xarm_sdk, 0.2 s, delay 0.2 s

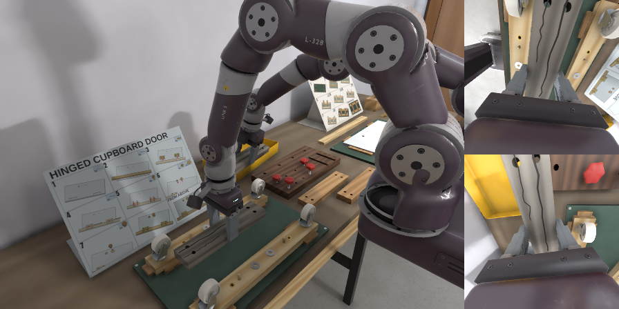R 631 -22 124, 21 3 -98, -97 -14 -22, 54. L 398 287 133, -1 0 -100, 100 1 -1, 54. Base. Camera -38 649 636, 65 -60 -47, -69 -73 -3
right.set_servo_cartesian([631.0, -22.5, 123.8, -167.6, 0.1, -81.8])
right.set_gripper_position(493)
left.set_servo_cartesian([398.2, 286.8, 133.0, -179.5, 0.1, 90.3])
left.set_gripper_position(493)
base.move(0.0, 0.0, 0.0)

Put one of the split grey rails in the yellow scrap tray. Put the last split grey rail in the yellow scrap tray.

right.set_servo_cartesian([631.5, -23.9, 123.9, -167.6, 0.1, -81.8])
right.set_gripper_position(401)
left.set_servo_cartesian([398.6, 285.4, 133.8, -179.5, 0.1, 90.3])
left.set_gripper_position(402)
base.move(94.0, -71.3, -0.1)
